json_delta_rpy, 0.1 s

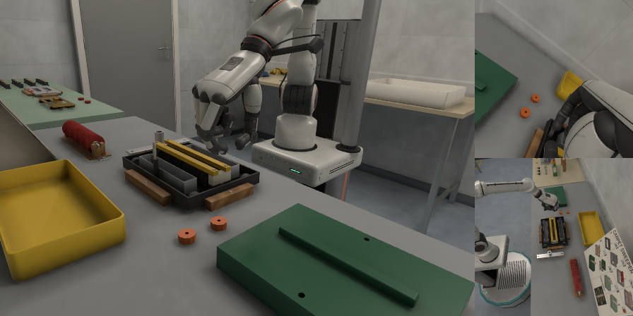R 615 248 932, 0 1 -100, 100 -2 0, 10, tips 25 43 155, 25 88 157, 9 61 105, -14 57 93, -30 55 85. Camera 1016 686 1145, -65 -67 -35, -73 68 4

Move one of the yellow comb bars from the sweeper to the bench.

{"arm": {"position": {"x": -2.5, "y": -12.4, "z": 1.7}, "grip": 0.05, "thumb": {"thumb_x": 0.0, "thumb_y": 3.9, "thumb_z": -0.9}, "index": {"index_x": 1.4, "index_y": -2.8, "index_z": -1.7}, "middle": {"middle_x": 0.3, "middle_y": -0.2, "middle_z": -3.1}, "ring": {"ring_x": 0.0, "ring_y": -0.1, "ring_z": -1.1}, "little": {"little_x": 0.7, "little_y": 1.0, "little_z": -1.1}}}
